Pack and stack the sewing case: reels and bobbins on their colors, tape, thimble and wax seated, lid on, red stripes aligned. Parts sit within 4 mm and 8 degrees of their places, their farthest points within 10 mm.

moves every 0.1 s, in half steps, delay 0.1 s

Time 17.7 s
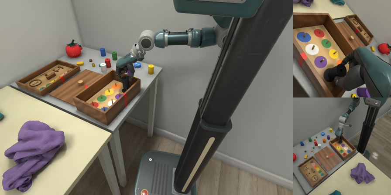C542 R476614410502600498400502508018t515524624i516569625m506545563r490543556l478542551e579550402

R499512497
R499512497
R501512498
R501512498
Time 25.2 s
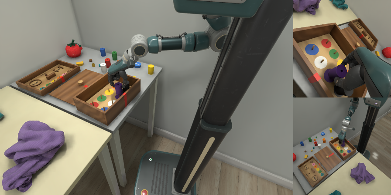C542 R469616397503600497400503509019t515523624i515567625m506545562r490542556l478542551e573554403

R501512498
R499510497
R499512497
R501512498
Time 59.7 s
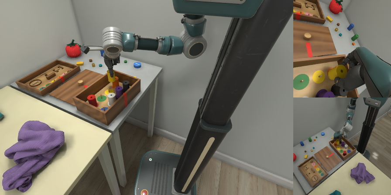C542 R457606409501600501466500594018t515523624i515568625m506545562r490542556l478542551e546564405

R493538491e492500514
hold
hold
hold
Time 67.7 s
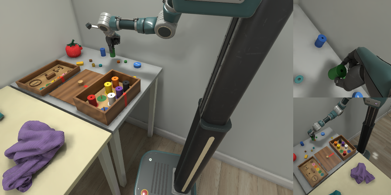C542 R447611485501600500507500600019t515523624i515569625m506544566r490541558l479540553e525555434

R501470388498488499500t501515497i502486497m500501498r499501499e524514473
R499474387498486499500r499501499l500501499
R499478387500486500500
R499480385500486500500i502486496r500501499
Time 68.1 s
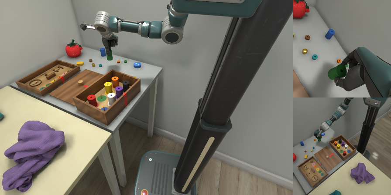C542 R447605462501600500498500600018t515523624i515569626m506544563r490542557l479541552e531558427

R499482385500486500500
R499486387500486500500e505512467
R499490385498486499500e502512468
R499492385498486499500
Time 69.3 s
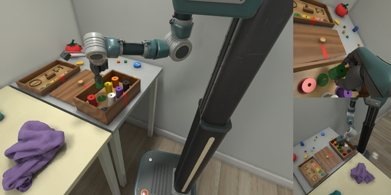C542 R447606395501600500469500595018t515523624i515568625m506545563r490542556l478542551e532565402

R501532498t500514497i502486497
hold
Rt500510498i501490498
Rt501506499i501494499
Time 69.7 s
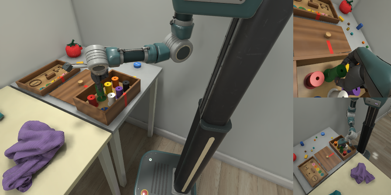C542 R447613393501600500468500595018t514523624i515569626m506545563r490543556l478542551e532566400

Rm500500501r500500501l500500501
R503502499499500502500r500499502
R502504501
R502506501
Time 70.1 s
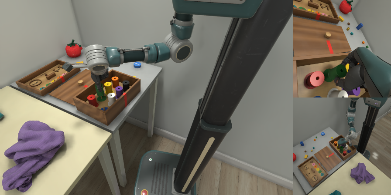C542 R447613393501600500468500595019t515523624i515569626m506545564r490543557l478542551e533565400

R501508498
R501512498
R501512498
R501510498
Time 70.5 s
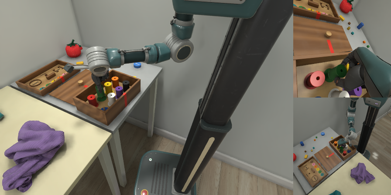C542 R447615393500600500468500595019t515523624i515569626m506545564r490542557l478542552e533565400

R502510496
R502510496
R502512496
R501512498e495498511
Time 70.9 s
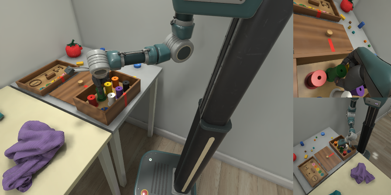C542 R447618393500600500468500595019t515523624i515569626m506545564r490542557l478542552e533566400

R501510498e494498515
R502506501e497498512
R503502499e500500504
hold
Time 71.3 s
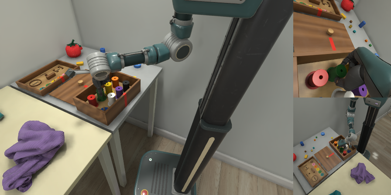C542 R447620393500600500468500595019t515523624i515569626m506545564r490542557l478542552e532565402

hold
R501500498t500506499m500500501l501499501
R501502498t500503499i500497499l500500501
Rt500499500i500501500m500500499l500501500
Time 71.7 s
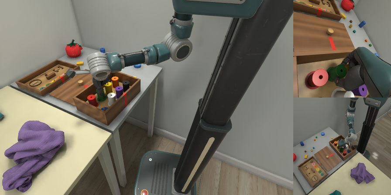C542 R447620393500600500468500595019t515523624i515569626m506545564r490542557l478541552e532565402

Ri500501500m500500499l500501499
Rt500498500i500502500
Rt500498500i500502500
Rt500496500i500504500
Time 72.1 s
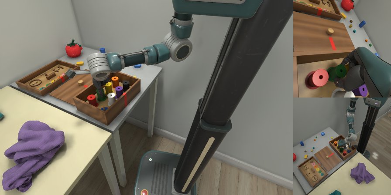C542 R447621393500600500468500595022t514521624i515571626m506545564r490542558l478542552e532565402

R501498498i500505500m500499505r500500502l500498503
R501484498t500498500i500503500m500499507l500499503
R501464503t501500500m500499507r500498506l501498505
R498450525503498499500t500498500i500502500m500500505l500500503
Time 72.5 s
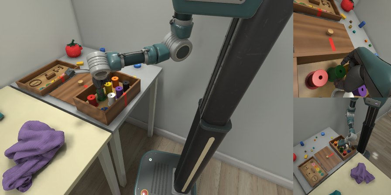C542 R447618393500600500468500595027t514518624i515576626m506543569r490542559l478540554e532565402

R491444553503494497500m500500504r500499505l500500503
R485448578504490495500t500499500r500500502l500500502
R483456595502488494500r500500502e491484570
R480464602502488494500e489480573
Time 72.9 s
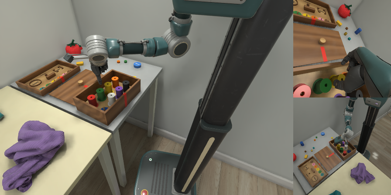C542 R445608406503600502463499593029t515516624i515578626m506543574r490540565l478540558e531564408

R479468604504488495500l501500501e490478572
R482470603505488493500e490476567
R482472603505488493500e491474565
R481474605505488493500l500499501e491472563
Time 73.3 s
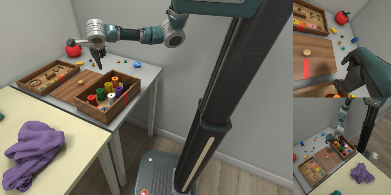C542 R440602428507600504455499590029t515516624i515578626m506543574r490540566l479540559e529560423

R481474605504488495500e492468562
R483474605504488495500e491466559
R483476605504488495500e490466556
R481480605505488493500e488466551
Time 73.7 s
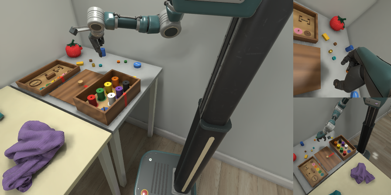C542 R436597450511599508448499585029t515516624i515578626m506543574r490540566l479539560e527554436

R481480605505488493500e485464548
R481480605504488495500e484462545
R482482607504488495500
R482482607504488495500
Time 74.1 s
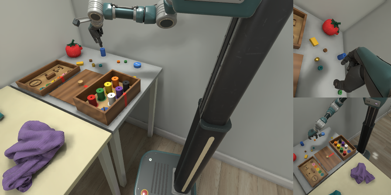C542 R432594473515598511441500580029t515516624i515578626m506543574r490540566l479539560e524546446

R483484605504488495500
R481486605506488496500
R481490605507488494500
R481494605505488493500
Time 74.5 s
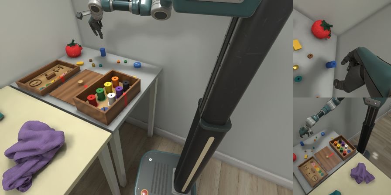C542 R427591496518597515434500575029t515516624i515578626m506543574r490540566l479539560e518539452

R483498599504488495500
R487510575503490497500
R494518547503494497500
R497516518
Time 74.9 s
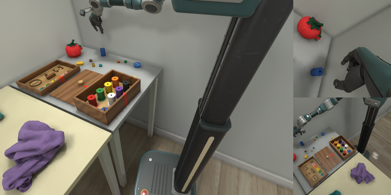C542 R424592514521596518429502570029t515516624i515578626m506543574r490540566l479539560e508533455

hold
R502500496
hold
hold
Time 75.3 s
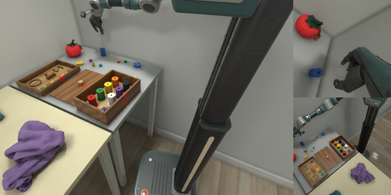C542 R424594516521596519428502570029t515516624i515578626m506543574r490540566l479539560e506532454

R502504496e497504501
R502518496e499518502
R503534497e497536501
R502548496e494546498
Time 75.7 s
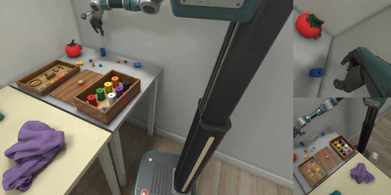C542 R424597516521596519428502570029t515516624i515578626m506543574r490540566l479539560e506534455

R502556496e493550495
R502556496e493548495
R503548499e494546498
R503544499e496544498
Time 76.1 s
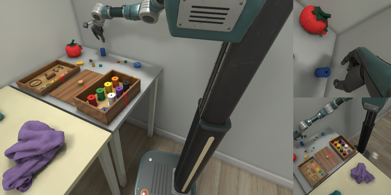C542 R424609516521596519428502570029t515516624i515578626m506543574r490540566l479539560e505544454

R502540496e496544498
R502538496e498542499
R502528496e499542502
R503516499e499526502
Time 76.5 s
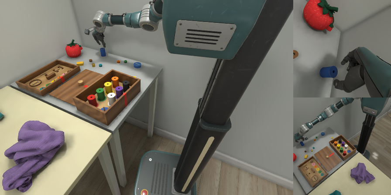C542 R424617516521596519428502570029t515516624i515578626m506543574r490540566l479539560e505553454

hold
hold
hold
hold
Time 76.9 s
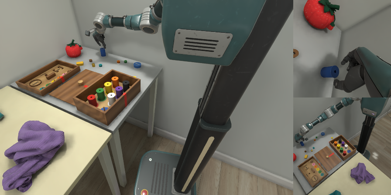C542 R424618516521596519428502570029t515516624i515578626m506543574r490540566l479539560e506557455

R500512496
R500526494501498503500t500503500i500496500
R502530494t500505500i500494500
R503524497t500505500i500494500
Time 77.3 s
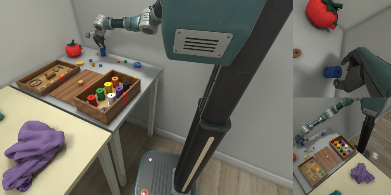C542 R423622516520596520428501569027t515518624i515576626m506543574r490540566l479539560e505558454

R501518498t500505500i500493500
R502512496t500504500i500493500
Rt500501500i500493500
Rt501504499i501495498
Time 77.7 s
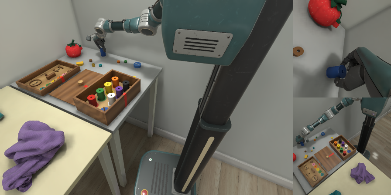C542 R423626516520596520428501569020t514522625i515570626m506543574r490540566l479539560e504558453

Rt502510498i502490497m500500498r500501498l500501498
Rt502516496i502487496m500500497r500500497l501500497
Ri502486497m500500497l501501497
Rm500500497r500500497l501501497
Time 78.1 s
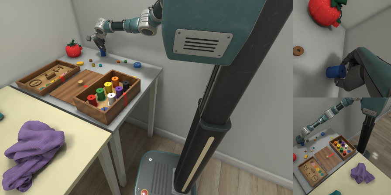C542 R424626516520596520428501569018t515523624i515568625m506543572r490540564l479539558e504559453

R502498496t501514497m500500497r500500497
Ri502485496m500500497r500500497l500500498
Rm500500497r500500497l500500498
hold
Rm500500497r500501497l500501498
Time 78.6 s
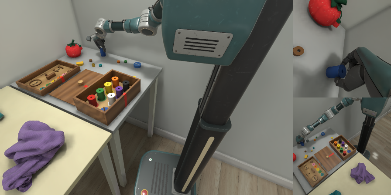C542 R424626516520596520428500569018t515523624i516568625m507543568r490540560l479540554e504559453

R503498497
Rm500500497l500501498
Rm500501498r499501499e488510487
Re484518476
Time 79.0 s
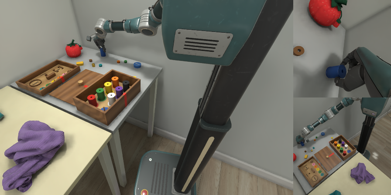C542 R424626516520596520428500569018t515523624i516568625m507544564r490541557l478541552e504559453

R502498496e483520473
Rm500501499r500501499e484516476
R503498499
hold
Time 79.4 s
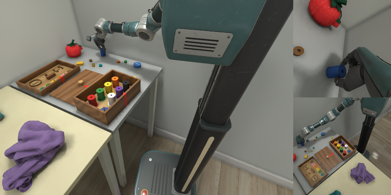C542 R423626515519596520427501569019t515523624i516568625m507545563r490542556l478542551e502563448

hold
R502480494
R503460486
R510446461500496500500
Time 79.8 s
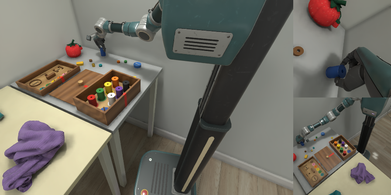C542 R423624515520596520427501569019t515523624i516568625m507545562r490542556l478542551e503563447

R516444429500490500500
R522450405500486500500
R524456395501484498500
R525466391499484497500
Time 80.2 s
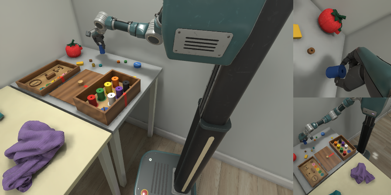C542 R427613501518596521423500563019t515523624i516568625m507545562r490542556l478542551e514567447

R523470391498484499500
R524476389498484499500
R525478387500484500500
R525480387500484500500
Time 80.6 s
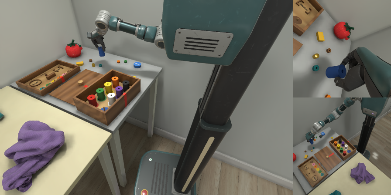C542 R431608479516596523416501554019t515523624i516568625m507545562r490542556l478542551e525572445

R523482386498484499500
R524484384498484499500
R524486384500484500500
R525488387500484500500
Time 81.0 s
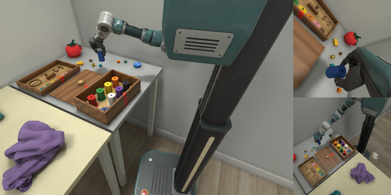C542 R436604456513596525410500544019t515523624i516568625m507545562r490542556l478542551e532576440

R525490387499484497500
R525490387499484497500
R525492387500484500500
R525494387500484500500
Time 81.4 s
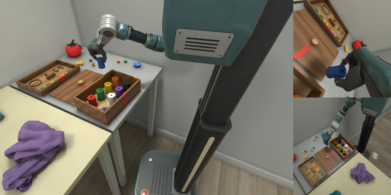C542 R441602433510596526406501534019t515523624i516568625m507545562r490542556l478542551e535579434

R525496387498484499500
R525498387498484499500
R525502387500484500500
R525504387500484500500
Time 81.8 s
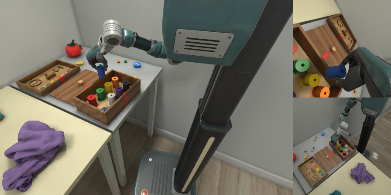C542 R446601410507596527403501523019t515523624i516568625m507545562r490542556l478542551e536583426

R525506387500484500500
R525510387500482500500
R526516390500484500500t502514497i501486496r500501500
R524528395499484497500e504512458
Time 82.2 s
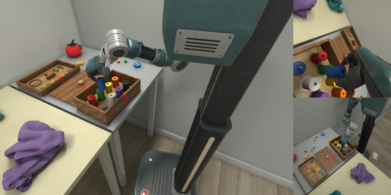C542 R451603387503596528401500510019t515523624i516568625m507545562r490542556l478542551e537587416

R521538407498486499500e507508466
R513546441500492500500e513504484
R507548473500496500500
R503532493
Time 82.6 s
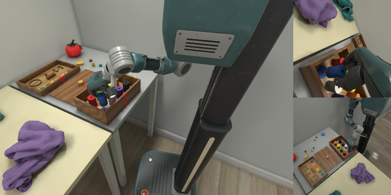C542 R455611371501596528400501503019t516523624i515568625m507545562r490543556l478542551e539589409

hold
hold
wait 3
R498500499
hold
